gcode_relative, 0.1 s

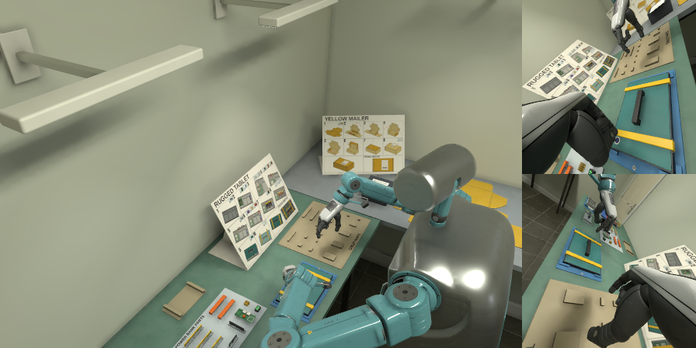R 451 -207 91, 0 0 -100, 50 87 0, 47, tips 15 5 124, 15 90 124, 6 43 74. L 443 103 72, 8 -6 -99, -73 68 -10, 0, tips 21 -44 80, 17 -48 125, 6 -44 74. Base. Camera 17 927 1145, 46 -70 -55, -84 -54 -2

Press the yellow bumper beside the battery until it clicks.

T2 G91 G1 X2.5 Y21.6 Z0.0 A0.9 B0.7 C-4.4 S0.0
